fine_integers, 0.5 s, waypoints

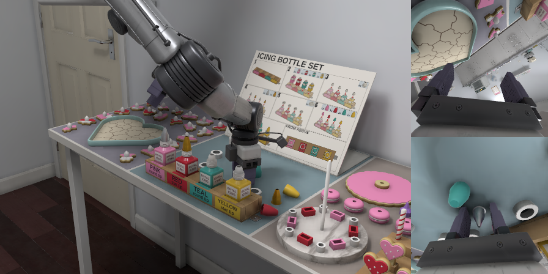R 399 -111 15, 0 0 -100, 40 -92 1, 40. L 114 180 140, -50 -59 -64, 18 -79 59, 94. Base. Camera 363 -1196 570, -6 92 -38, 100 6 0
39903,-11074,1507,30704,6396,14,4032,11365,18026,13971,23719,80,-7237,9400,0,0,0

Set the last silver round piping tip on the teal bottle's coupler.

39894,-11076,1502,30702,6400,16,1632,11357,18014,13968,23716,82,-7237,9400,-11,7,0
